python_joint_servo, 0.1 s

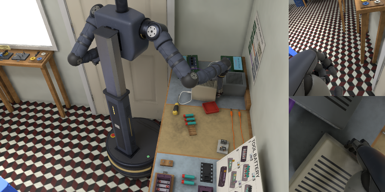R joints -32 54 25 94 70 -88 58, 268 -489 107, -26 72 -64, 22 -60 -77, 96, tips 15 -36 106, 21 130 106, 4 132 107, -12 131 104, -31 124 85. L joints -56 4 4 134 -35 -94 149, 93 392 84, 28 31 -91, 74 -67 0, 11, tips 17 -28 106, 18 -66 108, 7 -43 74, -10 -40 66, -21 -39 60. Torso joints 838. Base. Camera -1009 -1029 1311, 55 48 -68, 60 -79 -7
right.servo_j([-0.558, 0.939, 0.439, 1.647, 1.219, -1.539, 1.016])
right.gripper.move(0.096)
right.move_thumb(0.015, -0.036, 0.106)
right.move_index(0.021, 0.130, 0.106)
right.move_middle(0.004, 0.132, 0.107)
right.move_ring(-0.012, 0.131, 0.104)
right.move_little(-0.031, 0.124, 0.085)
left.servo_j([-0.978, 0.070, 0.070, 2.338, -0.612, -1.640, 2.607])
left.gripper.move(0.011)
left.move_thumb(0.017, -0.028, 0.106)
left.move_index(0.018, -0.066, 0.108)
left.move_middle(0.007, -0.043, 0.074)
left.move_ring(-0.010, -0.040, 0.066)
left.move_little(-0.021, -0.039, 0.060)
torso.move(0.838)
base.move(0.000, 0.000, 0.000)

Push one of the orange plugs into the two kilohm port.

right.servo_j([-0.575, 0.917, 0.432, 1.725, 1.200, -1.543, 1.078])
right.move_index(0.021, 0.129, 0.107)
right.move_middle(0.004, 0.131, 0.108)
right.move_little(-0.031, 0.125, 0.084)
left.servo_j([-0.977, 0.072, 0.076, 2.336, -0.605, -1.638, 2.606])
left.gripper.move(0.012)
left.move_index(0.017, -0.066, 0.107)
left.move_middle(0.007, -0.044, 0.074)
left.move_little(-0.021, -0.039, 0.059)
